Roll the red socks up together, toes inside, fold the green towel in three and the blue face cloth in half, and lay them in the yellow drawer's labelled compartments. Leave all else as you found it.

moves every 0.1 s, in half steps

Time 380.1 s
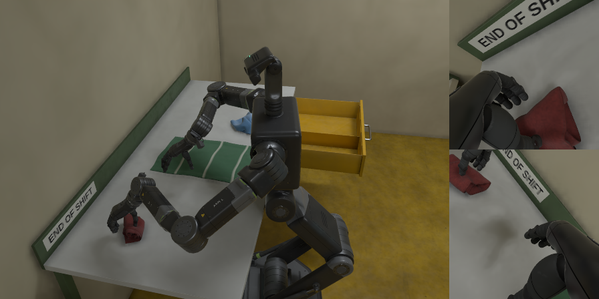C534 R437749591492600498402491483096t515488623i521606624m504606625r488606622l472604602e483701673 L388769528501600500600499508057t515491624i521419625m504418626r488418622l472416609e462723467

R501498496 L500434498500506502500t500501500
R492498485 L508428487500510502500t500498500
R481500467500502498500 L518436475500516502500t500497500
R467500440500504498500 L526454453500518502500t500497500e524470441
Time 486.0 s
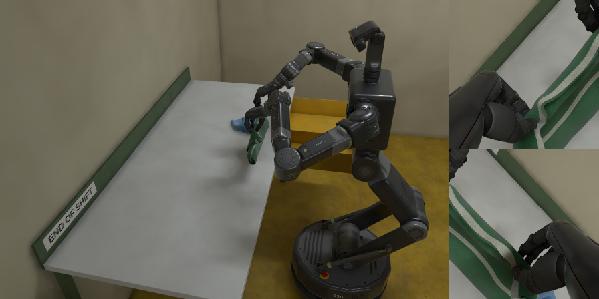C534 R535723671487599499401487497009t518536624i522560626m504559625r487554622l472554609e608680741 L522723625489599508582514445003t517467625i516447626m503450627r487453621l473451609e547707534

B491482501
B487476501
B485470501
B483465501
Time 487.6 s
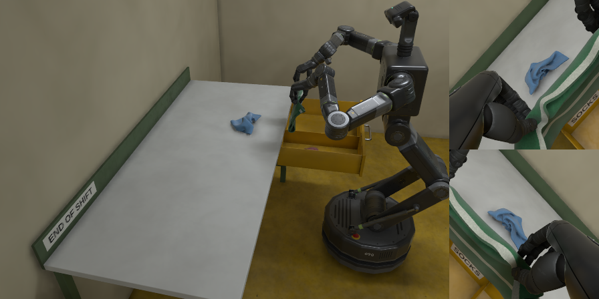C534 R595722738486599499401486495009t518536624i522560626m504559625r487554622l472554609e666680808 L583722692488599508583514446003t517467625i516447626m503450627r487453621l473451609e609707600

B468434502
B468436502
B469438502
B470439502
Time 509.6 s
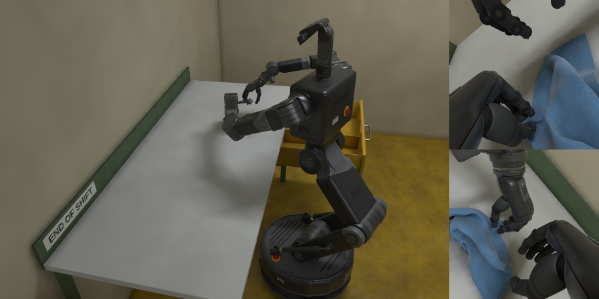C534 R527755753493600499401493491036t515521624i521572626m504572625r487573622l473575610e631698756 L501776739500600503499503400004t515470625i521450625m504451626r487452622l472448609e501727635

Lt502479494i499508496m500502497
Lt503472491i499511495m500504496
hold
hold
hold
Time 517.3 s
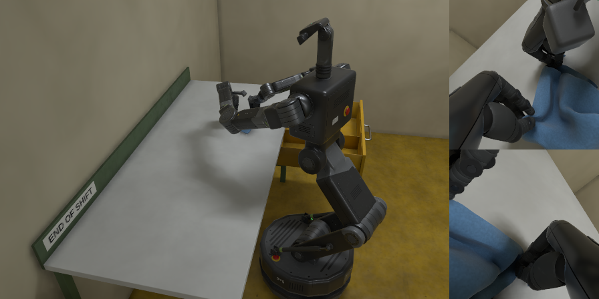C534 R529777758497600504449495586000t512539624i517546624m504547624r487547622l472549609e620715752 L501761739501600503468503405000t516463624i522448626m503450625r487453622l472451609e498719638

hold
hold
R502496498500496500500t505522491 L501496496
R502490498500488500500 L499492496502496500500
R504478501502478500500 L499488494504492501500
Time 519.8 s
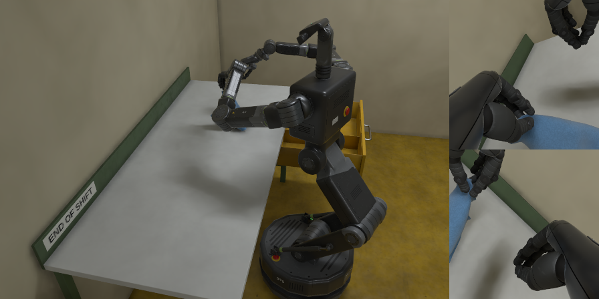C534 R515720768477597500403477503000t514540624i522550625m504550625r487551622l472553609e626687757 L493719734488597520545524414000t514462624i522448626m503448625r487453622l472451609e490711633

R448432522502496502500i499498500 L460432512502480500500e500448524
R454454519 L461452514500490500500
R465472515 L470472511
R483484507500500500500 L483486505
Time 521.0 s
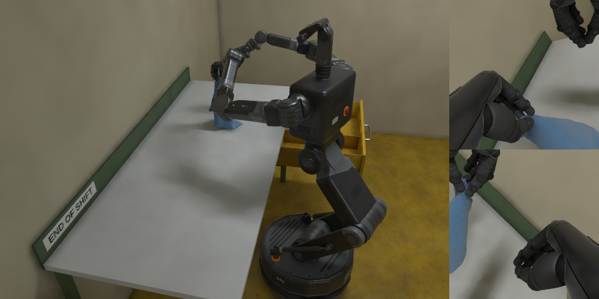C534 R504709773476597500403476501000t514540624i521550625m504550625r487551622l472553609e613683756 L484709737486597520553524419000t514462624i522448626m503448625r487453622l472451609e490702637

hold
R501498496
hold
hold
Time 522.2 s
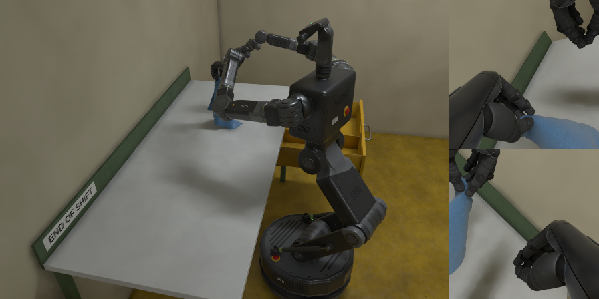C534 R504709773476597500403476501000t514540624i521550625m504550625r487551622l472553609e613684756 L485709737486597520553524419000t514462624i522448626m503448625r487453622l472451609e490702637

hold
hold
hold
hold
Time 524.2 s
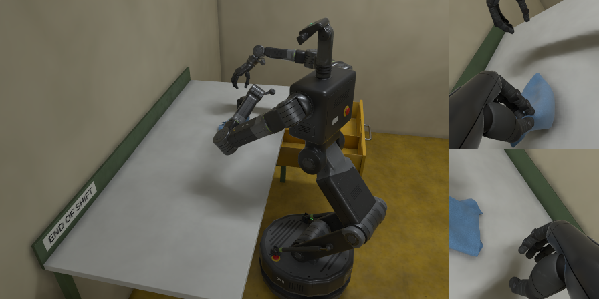C534 R512739770493600498405493469038t515521625i521574626m504573625r487573622l472576609e610695755 L520748705494599514534515407000t514462624i522448626m503449625r487453622l472451609e491732612

R502526490503490496500 L534528465498506498500
R501516492500494498500 L522516477
R501506494 L512508488
L505500495498500500500
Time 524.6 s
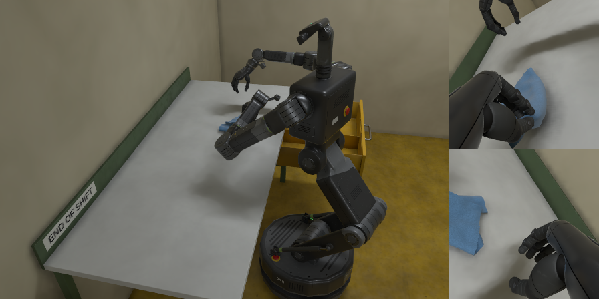C534 R513743769495600498407494465038t515521625i521574626m504573625r487573622l472576609e609697754 L525752700496599514532514406000t514462624i522448626m503449625r487453622l472451609e492735609

L500498498
hold
hold
hold
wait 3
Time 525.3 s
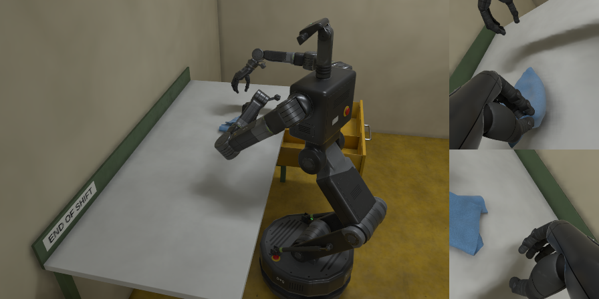C534 R513743769495600498407494465038t515521625i521574626m504573625r487573622l472576609e609697754 L525752700496599513532513406000t514462624i522448626m503449625r487453622l472451609e492735609

R495500483503498494500t500499500i500501500m500501500r500502500l500501500
R485504465506496491500
R471510439509494483500r500501500
R460514421512492478500e440480484
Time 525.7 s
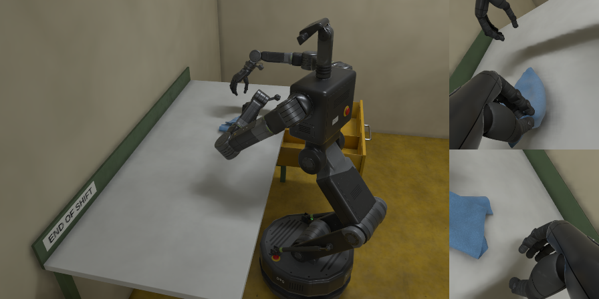C534 R510745763501600501407502463039t515520625i521574626m504574625r487575622l472577609e605696754 L525752700496599513532513406000t514462624i522448626m503449625r487453622l472451609e492735609

R453518403513490472500e421478475
R451520401515490472500e412482466
R451522399515488472500e404488454
R453520401515488472500e400488444
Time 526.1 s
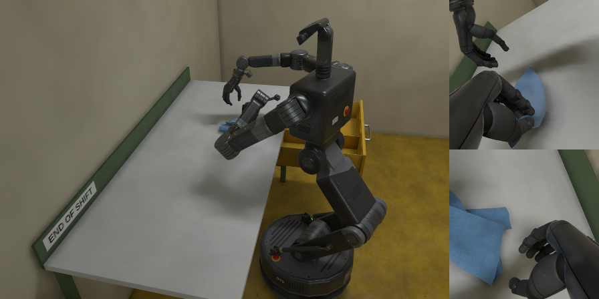C534 R501749744521597512413524457040t515520625i521575626m504574625r487575622l472577609e588692747 L525752700496599513532514406000t514462624i522448626m503449625r487453622l472451609e492735609

R455526404515490470500e396494431
R455530412515492472500e397500419
R460544431515494472500
R469556453515496472500
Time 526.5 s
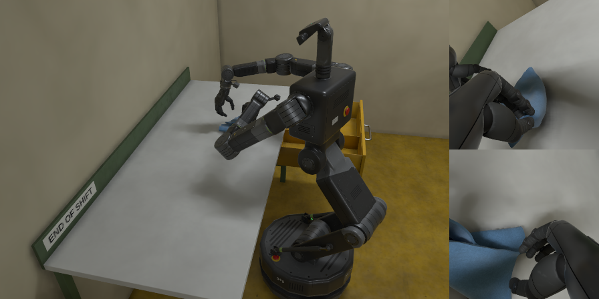C534 R492756726540589523423546456040t515520625i521575626m504574625r487575622l472577609e567692730 L525752700496599513532514406000t514462624i522448626m503449625r487453622l472451609e492735609

R480560475512498478500
R488554486508498487500
R498540498505500495500
R504524501
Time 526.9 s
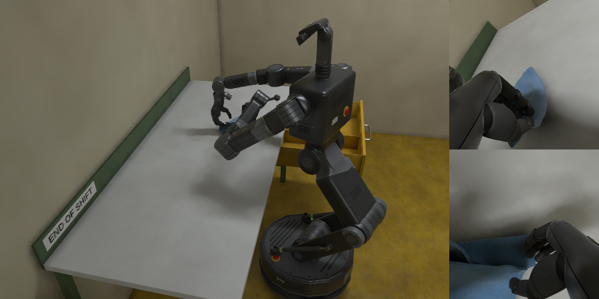C534 R489767723550582529430558458040t515520625i521575626m504574625r487575622l472577609e556699713 L525752700496599513532514406000t514462624i522448626m503449625r487453622l472451609e492735609

R504510503502500500500
hold
hold
hold
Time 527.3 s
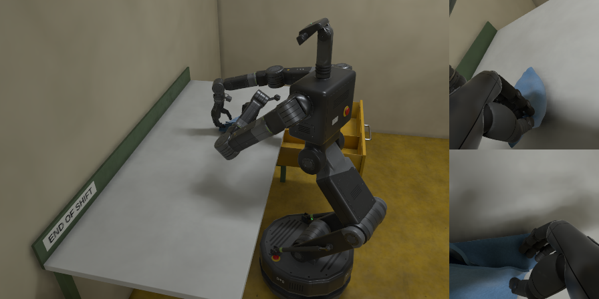C534 R489769723550581530430558458040t515520625i521575626m504574625r487575622l472577609e556699712 L525752700496599513532514406000t514462624i522448626m503449625r487453622l472451609e492735609

hold
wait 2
R504498501
hold
R504498501
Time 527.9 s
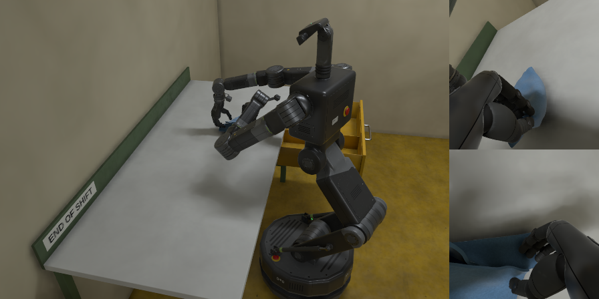C534 R489769723550581530430558458040t515520625i521575626m504574625r487575622l472577609e556699713 L525752700496599513532514406000t514462624i522448626m503449625r487453622l472451609e492735609

hold
hold
R508498501
R514498504
R523500508
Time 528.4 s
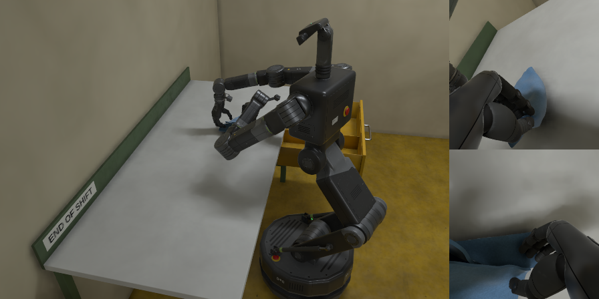C534 R490769724550581530430558458040t515520625i521575626m504574625r487575622l472577609e557699715 L525752700496599513532514406000t514462624i522448626m503449625r487453622l472451609e492735609

R531500511
R535500512498500502500
R533498511
R527500508
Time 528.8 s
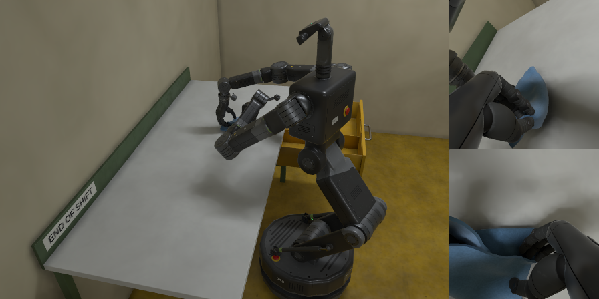C534 R496769726549582529430557458040t515520625i521575626m504574625r487575622l472577609e564699725 L525752700496599513532514406000t514462624i522448626m503449625r487453622l472451609e492735609

R517500505
R510498502
hold
hold
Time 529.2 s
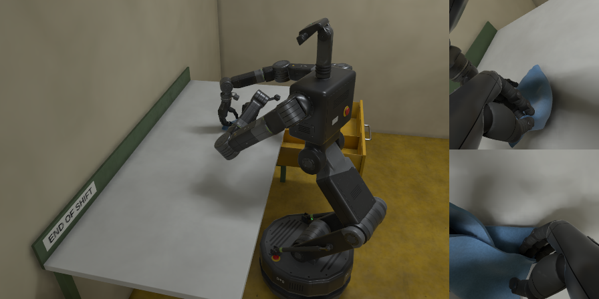C534 R499770727549582529430557458040t515520625i521575626m504574625r487575622l472577609e566699728 L525752700496599513532514406000t514462624i522448626m503449625r487453622l472451609e492735609

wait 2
Rt500504500i500496500m500498500r500498500l500497500
Rt500507500i500494500m500495500r500495500l500494500
Ri500494500m500495500
Rt500506500i500493500m500495500r500495500l500495500
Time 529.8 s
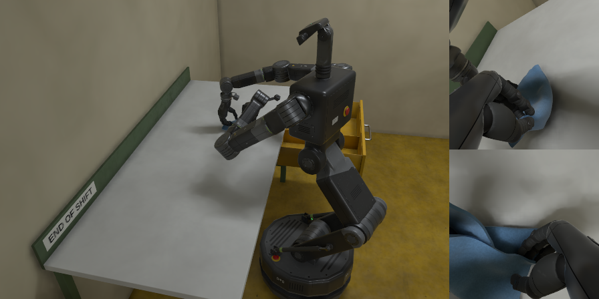C534 R499770727549582529430557458028t515526625i521569626m504570625r487570622l472571609e566699728 L525752700496599513532514406000t514462624i522448626m503449625r487453622l472451609e492735609

Rt500505500i500493500m500495500r500495500l500495500
Rt500505500i500493500m500495500r500495500l500495500
Rt500505500i500493500m500495500r500495500l500495500
Rt500505500i500493500m500495500r500495500l500495500
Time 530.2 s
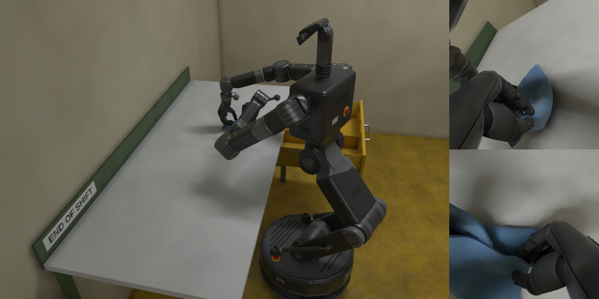C534 R499770727549582529430557458015t515532625i521561626m504564625r487564622l472565609e566699728 L525752700496599513532514406000t514462624i522448626m503449625r487453622l472451609e492735609

Rt500506500i500493500m500495500r500495500l500495500
Rt500506500i500493500m500495500r500495500l500495500
Rt500506500i500493500m500495500r500495500l500495500
Rt500506500i500492499m500495500r500495500l501495500
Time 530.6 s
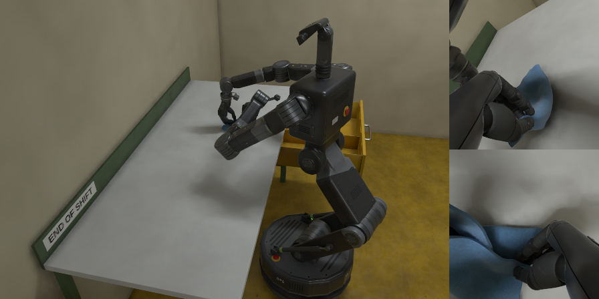C534 R499770727549582529430557458004t515537625i521554627m504558626r487558622l472559609e566699728 L525752700496599513532514406000t514462624i522448626m503449625r487453622l472451609e492735609

Rt500507500i500493498m500495500r500495500l501495500
Rt500509499m500494500r500495500l500495500
Rt500504499i500496499m500494500r500495500l500495500
Rm500494499r500494500l500495500
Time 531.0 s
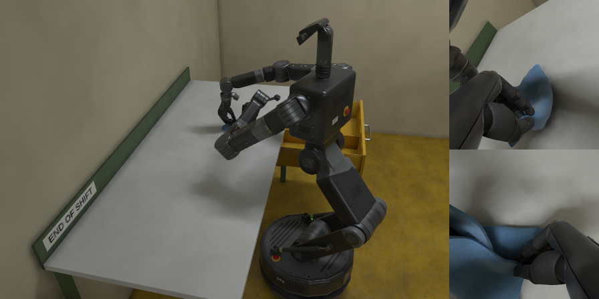C534 R499770727549582529430557458000t515538626i522553627m504553626r487552622l472553609e566699728 L525752700496599513532514406000t514462624i522448626m503449625r487453622l472451609e492735609

Rt500505498r500494500l500495500
Rt501515496i499492497m500497498
Rt502523492i498488495m500496497
Rt503529489i498485494m501494496
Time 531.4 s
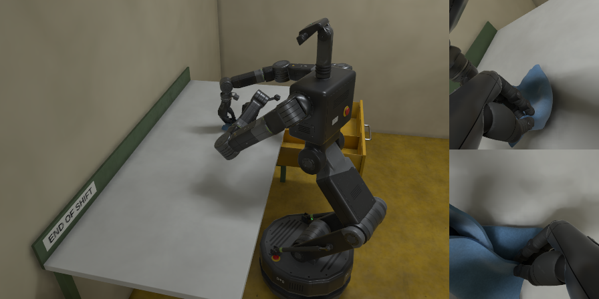C534 R498770727549582529430557458000t515539626i522553626m503552626r487547622l472549609e566699728 L525752700496599513532514406000t514462624i522448626m503449625r487453622l472451609e492735609

hold
hold
hold
R502490502497502506500 L502494500
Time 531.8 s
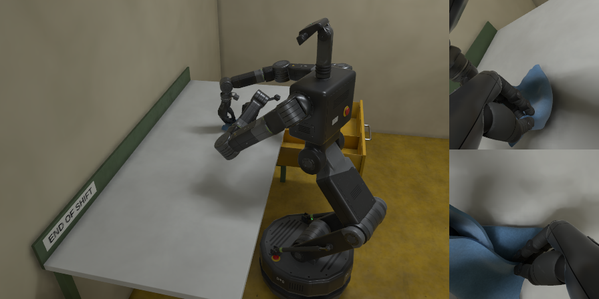C534 R498769727549582529429557458000t515540626i524552626m504552626r487547622l472549609e566699728 L525752700496599513532514406000t514462624i522448626m503449625r487453622l472451609e492735609

R503478505494504511500 L500490500
R504462513491504519500 L497484504
R506450515488506524500 L497478506502502502500
R507440519485508528500 L495472507
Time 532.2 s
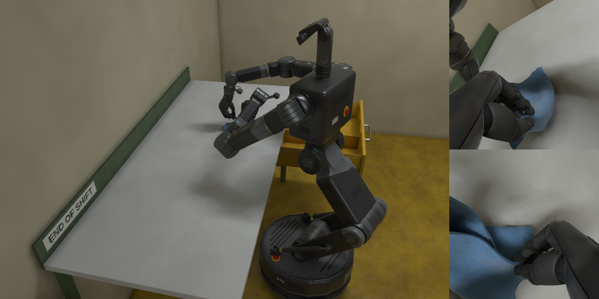C534 R498762729538590521421543457000t515541625i524552626m504552626r487547622l472549609e573697736 L524749701495599514531514406000t514462624i522448626m503449625r487453622l472451609e492733610

R508434524485510530500 L493470507
R509432530485510530500 L484464510500498500500e488476514
R510428536485512530500 L475456514502494500500e485472516
R511424544487516530500 L467448517504492501500
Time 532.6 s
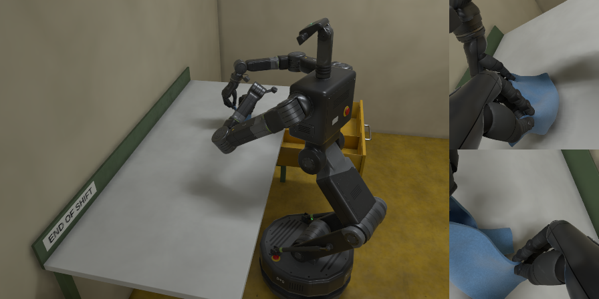C534 R499748735518598509410520461000t515541625i524553626m504553626r487547622l472549609e587694746 L520741704495599514534515407000t514462624i522448626m503449625r487453622l472451609e490729613

R514420551489518529500 L462444520504492501500
R516418555489518529500 L460440524504492503500
R516420555489518529500 L457440526506490503500
R513426557490520525500 L455440531506490503500
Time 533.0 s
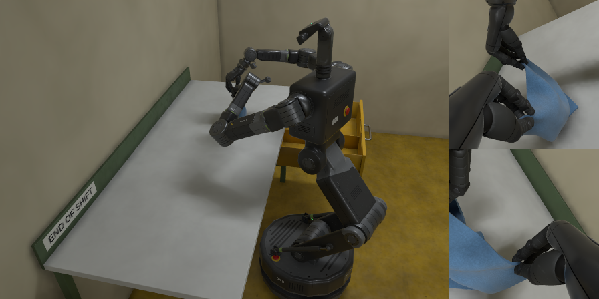C534 R501732747498600500404498472000t515541625i524553626m504553626r487547622l472549609e601692753 L511730709492598517539519410000t514462624i522448626m503449625r487453622l472451609e487723617

R513430557492520523500 L451442541504490503500
R510432562495520519500 L447440552504488503500
R510436564497518516500 L446442560504488503500
R510440564498518514500 L443444564506488503500
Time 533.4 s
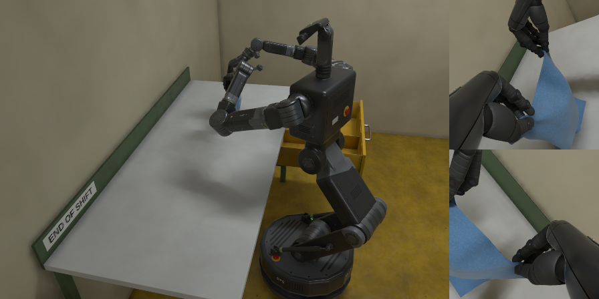C534 R503718760484599498402484486000t514541625i524553626m504553626r487547622l472549609e608690755 L500718721490598518546521414000t514462624i522448626m503448625r487453622l472451609e487714626

R511446560500518514500 L441450564506488503500e506452541
R508452552500518512500 L441456564506488503500
R507462544501516508500t503525490 L444462560504490503500
R505472531499512506500 L456474546504492503500
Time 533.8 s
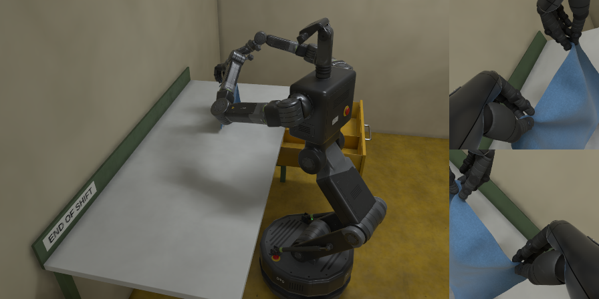C534 R504710772477597500403477498000t514542625i524553626m504553626r487547622l472549609e611687756 L488710734487597519552523418000t514462624i522448626m503448625r487453622l472451609e489705635

R503482521499508504500 L471482530504494503500
R501490506 L486490514
R500494500502502500500
R501496496
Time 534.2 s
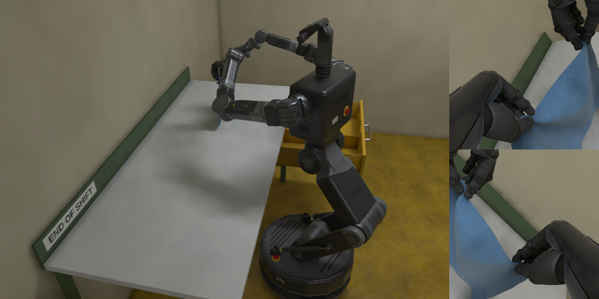C534 R504708774476597500403476501000t514542625i524553626m504554626r487547622l472549609e612687756 L485708737486597520553525419000t514462624i522448626m503448625r487453622l472451609e491702638

hold
hold
hold
hold
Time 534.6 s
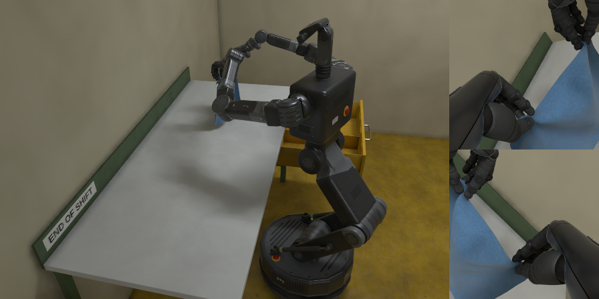C534 R504708774476597500403476501000t514542625i524553626m504554626r487547622l472549609e612687756 L485708737486597520554525419000t514462624i522448626m503448625r487453622l472451609e491703638

R499498494
hold
hold
hold
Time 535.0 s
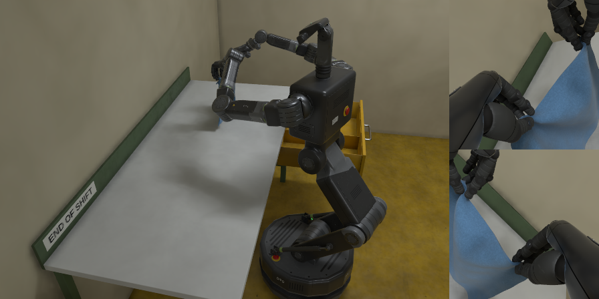C534 R504708773476597500403476501000t514542625i524553626m504554626r487547622l472549609e612687756 L485708737486597520554525419000t514462624i522448626m503448625r487453622l472451609e491703638

hold
hold
hold
hold
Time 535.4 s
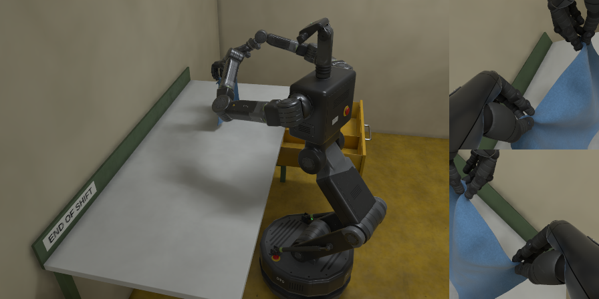C534 R504708773476597500403476501000t514542625i524553626m504554626r487547622l472549609e612687756 L485708737486597520554525419000t514462624i522448626m503448625r487453622l472451609e491703638

hold
hold
hold
hold
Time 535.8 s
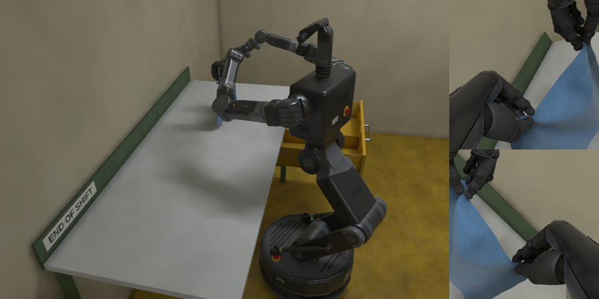C534 R504708773476597500403476501000t514542625i524553626m504554626r487547622l472549609e612687756 L485708737486597520554525419000t514462624i522448626m503448625r487453622l472451609e491703638

hold
hold
hold
hold
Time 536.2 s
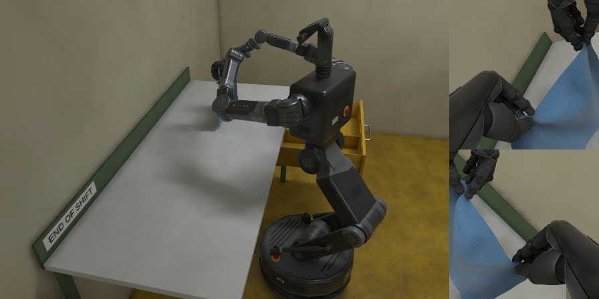C534 R504708773476597500403476501000t514542625i524553626m504554626r487547622l472549609e612687756 L485708737486597520554525419000t514462624i522448626m503448625r487453622l472451609e491703638

hold
hold
hold
hold
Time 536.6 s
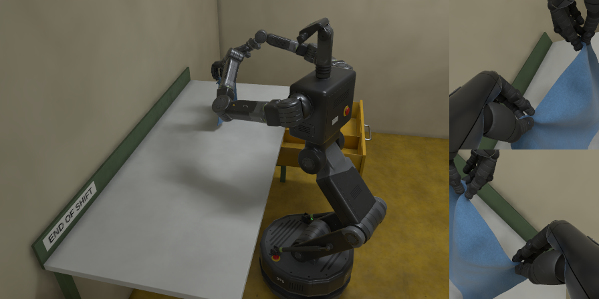C534 R504708773476597500403476501000t514542625i524553626m504554626r487547622l472549609e612687756 L485708737486597520554525419000t514462624i522448626m503448625r487453622l472451609e491703638

hold
hold
hold
hold
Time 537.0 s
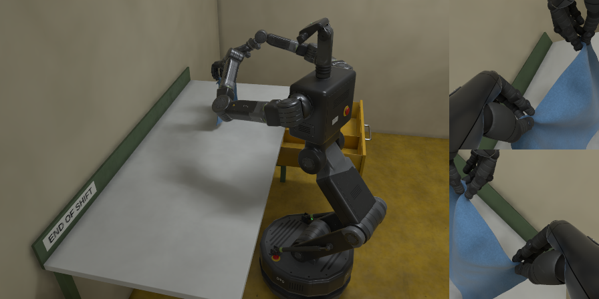C534 R504708773476597500403476501000t514542625i524553626m504554626r487547622l472549609e612687756 L485708737486597520554525419000t514462624i522448626m503448625r487453622l472451609e491703638

hold
hold
hold
hold
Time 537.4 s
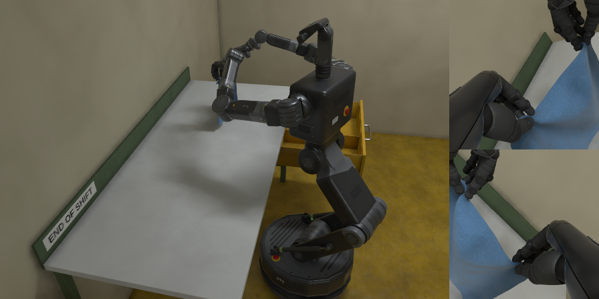C534 R504708773476597500403476501000t514542625i524553626m504554626r487547622l472549609e612687756 L485708737486597520554525419000t514462624i522448626m503448625r487453622l472451609e491703638

hold
hold
hold
hold
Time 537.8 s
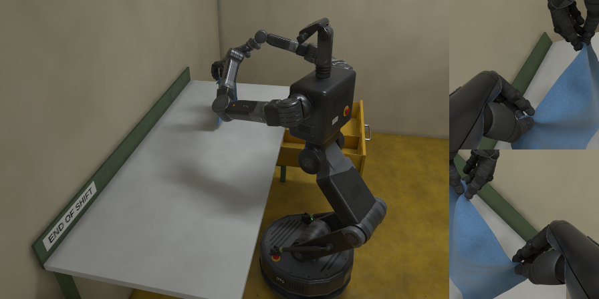C534 R504708773476597500403476501000t514542625i524553626m504554626r487547622l472549609e612687756 L485708737486597520554525419000t514462624i522448626m503448625r487453622l472451609e491703638

hold
hold
hold
hold
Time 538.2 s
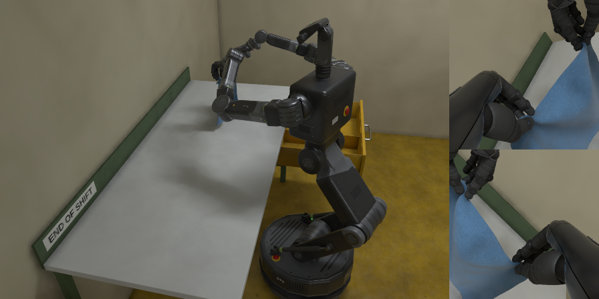C534 R504708773476597500403476501000t514542625i524553626m504554626r487547622l472549609e612687756 L485708737486597520554525419000t514462624i522448626m503448625r487453622l472451609e491703638

R491498509e484494497 L491498507500500498500
R480500521e466492495 L478500521
R470502534500498500500 L468504533
R467508539 L465508539
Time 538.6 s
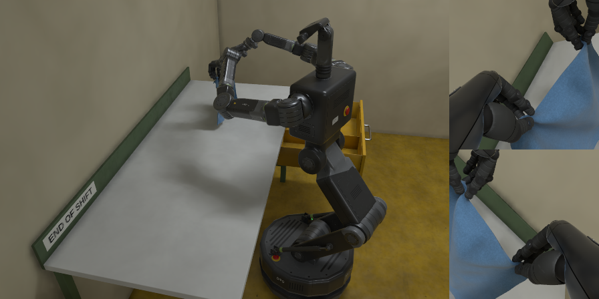C534 R499709779476597500403476500000t514542625i524553626m504553626r487547622l472549609e606686755 L480709743487597520554524419000t514462624i522448626m503448625r487453622l472451609e492701640

R479518529 L479516527500498500500
R500524510 L501522508
R528530488 L527532486
R549536473 L547538471
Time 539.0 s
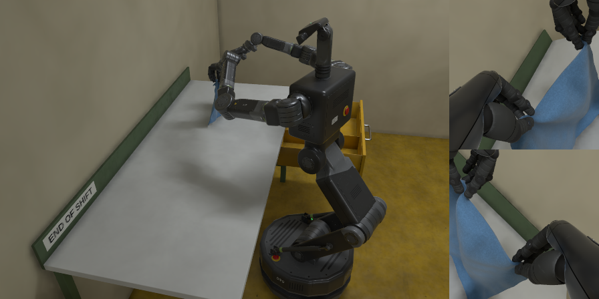C534 R501715781476597500403476500000t514542625i524553626m504554626r487547622l472549609e605689754 L482715744487597520554524420000t514462624i522448626m503448625r487453622l472451609e494703642

R565546462 L565546462500500500500
R574552457500500498500e591522512 L573552459e498548475
R578556454e592516507 L576556455498500498500e499546478
R576554455 L576556455
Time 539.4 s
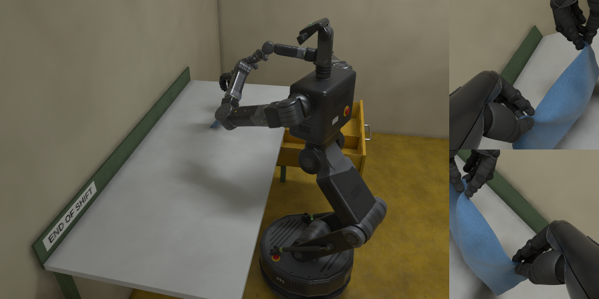C534 R516727772476597501403476500000t514542625i524553626m504553626r487547622l472549609e624693757 L497726736487597520555524420000t514462624i522448626m503448625r487453622l472451609e493713637

R574556455498500498500 L576558457
R574558457 L574560457
R574560455 L574560457
R576562457 L576560457
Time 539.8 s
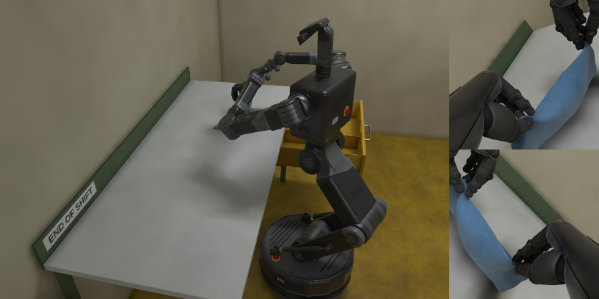C534 R532739764477597500403477500000t514542625i524553626m504553626r487547622l472549609e641697755 L512739728487597520555523420000t514462624i522448626m503448625r487453622l472451609e496724632

R574562457 L576562457e521542485
R573564459500498502500 L574564457500500500500e521542483
R569564458499498506500 L569566460504500503500e523546481
R569570460498500510500 L569570460507500505500
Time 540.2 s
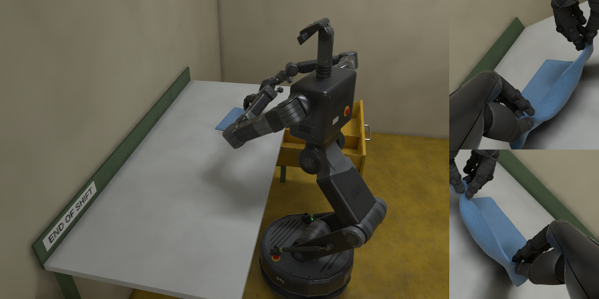C534 R547753756474597500403474500000t514542625i524553626m504553626r487547622l472549609e657697751 L528753720486597521554526420000t514462624i522448626m503448625r487453622l472451609e501733629

R564568464500500512500 L565570462511500508500
R558564467500500512500 L558564465511502508500
R545552475500500512500 L543554472509502506500
R529540480500500510500 L527540482507500505500
